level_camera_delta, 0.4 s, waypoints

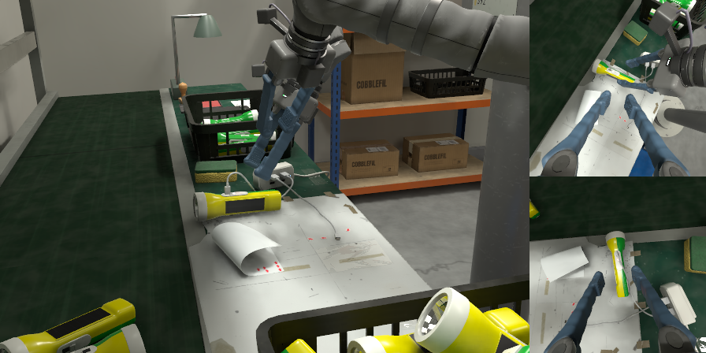R -22 355 1013, -52 84 -17, -31 0 95, 55. L 11 249 917, -28 87 41, 84 2 54, 28. Camera 456, -1 35 94, 100 3 0

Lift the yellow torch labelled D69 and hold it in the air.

R460571489500500500500 L500500500
